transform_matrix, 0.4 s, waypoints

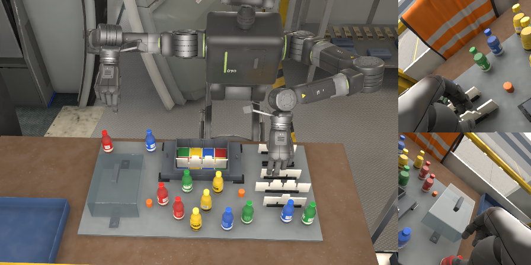R 400 -428 213, 5 0 -100, 100 0 5, 20, tips 15 23 125, 15 71 125, 6 44 75, -10 40 66, -22 39 60. L 557 72 104, 4 -1 -100, -100 1 -4, 14, tips 15 -32 124, 23 -61 126, 6 -62 125, -10 -40 66, -22 -39 59. Base. Camera 1337 -132 1087, -69 -2 -73, -3 100 0
right matrix: -0.001 0.999 0.055 0.400 1.000 0.001 0.002 -0.428 0.002 0.055 -0.999 0.213; gripper: 0.020; thumb: 0.015 0.023 0.125; index: 0.015 0.071 0.125; middle: 0.006 0.044 0.075; ring: -0.010 0.040 0.066; little: -0.022 0.039 0.060
left matrix: -0.014 -0.999 0.036 0.557 -1.000 0.014 -0.008 0.072 0.007 -0.036 -0.999 0.104; gripper: 0.014; thumb: 0.015 -0.032 0.124; index: 0.023 -0.061 0.126; middle: 0.006 -0.062 0.125; ring: -0.010 -0.040 0.066; little: -0.022 -0.039 0.059
base: 0.000 0.000 0.000

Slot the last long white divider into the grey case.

right matrix: -0.001 0.998 0.056 0.400 1.000 0.001 0.002 -0.428 0.002 0.056 -0.998 0.214; thumb: 0.015 0.022 0.125; index: 0.015 0.072 0.125; little: -0.021 0.039 0.060
left matrix: -0.001 -0.999 0.053 0.578 -1.000 0.001 -0.006 0.137 0.006 -0.053 -0.999 0.090; gripper: 0.015; thumb: 0.015 -0.032 0.125; index: 0.024 -0.062 0.126; middle: 0.006 -0.061 0.125; ring: -0.010 -0.041 0.066; little: -0.021 -0.039 0.059
